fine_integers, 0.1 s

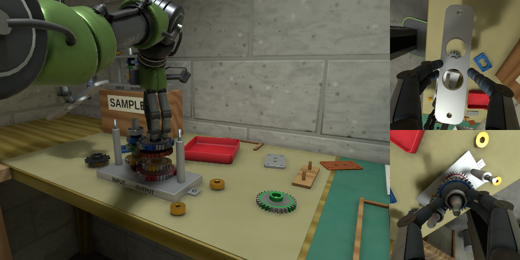R 432 -87 128, 0 0 -100, -55 -83 0, 47, tips 0 -32 145, 12 32 146, -12 31 147. L 432 175 190, -2 -4 -100, 98 17 -3, 47, tips 0 31 144, 12 -30 146, -12 -35 147. Base. Camera -14 -484 286, 81 53 -26, 54 -84 -2
43234,-8691,12833,30074,-9061,79,4656,0,-3221,14495,1151,3165,14644,-1152,3125,14706,43177,17528,18950,20103,23966,-713,4686,0,3138,14413,1151,-3018,14619,-1152,-3497,14668,0,0,0

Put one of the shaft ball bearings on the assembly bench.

43194,-8735,12821,30051,-9061,39,4461,0,-2854,14498,1152,2788,14638,-1152,2727,14630,43167,17530,19018,20136,23961,-682,3164,0,375,13550,1152,-1073,14063,-1151,-647,13816,18,27,5
